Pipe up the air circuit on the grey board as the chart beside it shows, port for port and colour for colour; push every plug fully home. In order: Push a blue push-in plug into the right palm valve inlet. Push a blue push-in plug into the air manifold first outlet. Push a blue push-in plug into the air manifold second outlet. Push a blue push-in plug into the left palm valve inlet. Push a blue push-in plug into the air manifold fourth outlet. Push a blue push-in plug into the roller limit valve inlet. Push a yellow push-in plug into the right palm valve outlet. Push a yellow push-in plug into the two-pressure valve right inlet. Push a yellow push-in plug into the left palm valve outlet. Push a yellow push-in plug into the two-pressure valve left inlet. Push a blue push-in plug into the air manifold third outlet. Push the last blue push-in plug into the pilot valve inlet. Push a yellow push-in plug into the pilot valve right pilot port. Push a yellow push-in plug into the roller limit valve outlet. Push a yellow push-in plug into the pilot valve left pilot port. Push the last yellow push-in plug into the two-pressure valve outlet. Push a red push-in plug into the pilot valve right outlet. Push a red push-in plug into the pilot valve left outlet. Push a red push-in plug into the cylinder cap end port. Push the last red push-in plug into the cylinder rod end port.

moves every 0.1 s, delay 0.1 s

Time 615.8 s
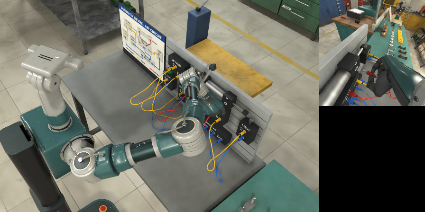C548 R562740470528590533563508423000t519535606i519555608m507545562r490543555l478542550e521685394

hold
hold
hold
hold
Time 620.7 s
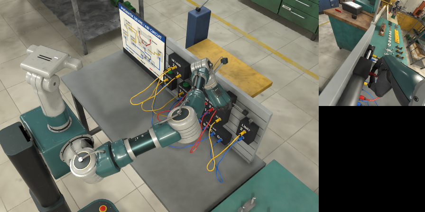C548 R569739477520595525557509418000t514536606i518557609m507545563r490543556l478542551e519687408

R496497499t500498500i500502499
R494493496t500496500i500503499
R490490492t501491501i499510499m500499505r500498503l500498504
R485485488t501487501i498514499m500498507r500499503l500499503e500489486
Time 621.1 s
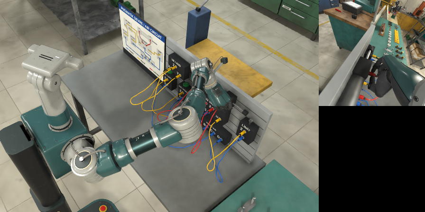C548 R569738477520595524557509418004t514533605i518560608m507545563r490543556l478542551e519686407

R481483483t500487502i498516499m500498507r500498506l501498505e500486482
R475482478500500499500t500490501m499500506r500500504l501499503
R469484474500500498500i500505500m499500505r500500504
R463487471500501497500i500501500r500500502l500500502
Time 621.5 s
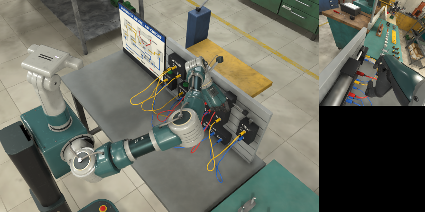C548 R561732469521595525557509418027t515518607i516577607m506543571r490541562l479539556e519681398

R460491469501501495500t501499499r500500502e496484468
R457495467501501493500t501500500r500500502l500500502e493480469
R455498466501500492500e494486471
R458500469500500492500r500499501l500500502e499498476
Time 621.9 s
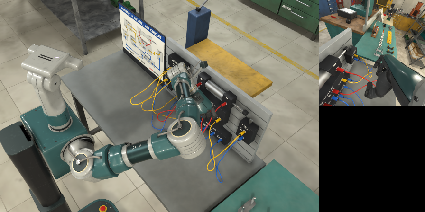C548 R546728456528592526557506418030t516516607i516578607m506543574r490541564l478539558e518674384

R465500474500500493500r500499501e500503482
R475501482500501495500e502507489
R484500489l501500500e504510493
R492500495500500499500e504508496
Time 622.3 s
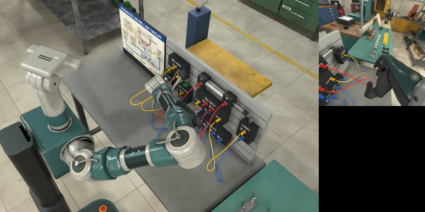C548 R531728444538588527557500418030t516516607i516578607m506543574r490540566l478539560e518675376

R496500499
hold
hold
hold
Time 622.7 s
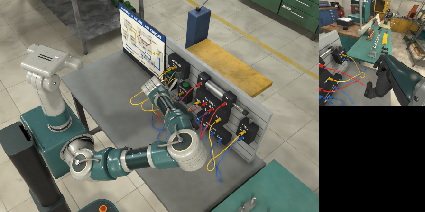C548 R530728444539588527557500418030t516516607i516578607m506543574r490540566l479539560e518676375

hold
hold
hold
hold
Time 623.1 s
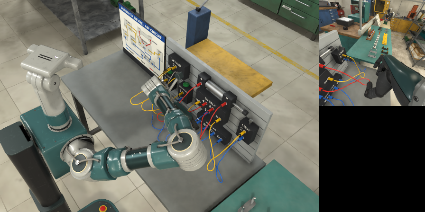C548 R530728444538588527557500418030t516516607i516578607m506543574r490540566l479539560e518676375

hold
hold
hold
hold
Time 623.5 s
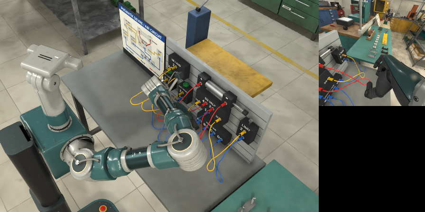C548 R530728444538588527557500418030t516516607i516578607m506543574r490540566l479539560e518676375

done
